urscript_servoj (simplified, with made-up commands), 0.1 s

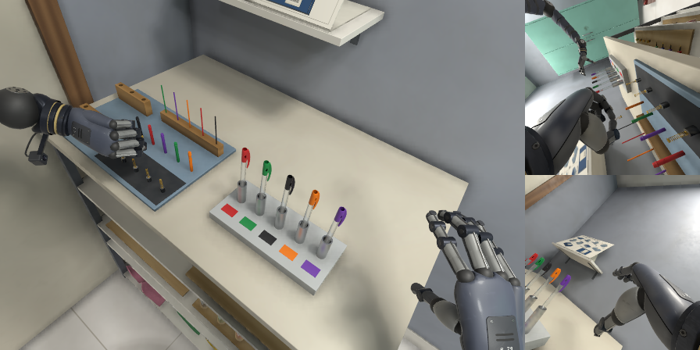R joints 11 61 -39 94 26 38 30, 542 -254 181, 67 61 -43, 32 28 90, 96, tips 15 -12 123, 21 106 124, 4 106 125, -13 107 122, -28 104 102. L joints -7 69 -25 103 -19 27 -8, 485 297 106, 91 -20 -36, 21 98 -1, 0, tips 17 -38 107, 20 -52 108, 6 -43 70, -10 -40 62, -22 -40 56. Torso joints 816. Base. Camera 214 -183 553, 58 38 -72, 61 -79 8
right: servoj([0.1958, 1.0658, -0.6857, 1.6349, 0.4595, 0.6627, 0.5199])
right: rq_move(0)
right: set_thumb([0.015, -0.012, 0.123])
right: set_index([0.021, 0.106, 0.124])
right: set_middle([0.004, 0.106, 0.125])
right: set_ring([-0.013, 0.107, 0.122])
right: set_little([-0.028, 0.104, 0.102])
left: servoj([-0.1297, 1.1964, -0.4313, 1.7945, -0.3402, 0.4791, -0.1325])
left: rq_move(255)
left: set_thumb([0.017, -0.038, 0.107])
left: set_index([0.020, -0.052, 0.108])
left: set_middle([0.006, -0.043, 0.070])
left: set_ring([-0.010, -0.040, 0.062])
left: set_little([-0.022, -0.040, 0.056])
set_torso([0.816])
set_base([0.000, 0.000, 0.0000])

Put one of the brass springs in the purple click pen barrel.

right: servoj([0.1969, 1.0657, -0.6866, 1.6336, 0.4586, 0.6633, 0.5212])
left: servoj([0.0133, 1.1634, -0.5684, 1.8863, -0.4311, 0.3503, -0.0545])
left: set_thumb([0.017, -0.040, 0.105])
left: set_index([0.020, -0.050, 0.107])
left: set_ring([-0.010, -0.040, 0.063])
left: set_little([-0.021, -0.040, 0.056])
set_base([0.000, 0.000, 0.0002])
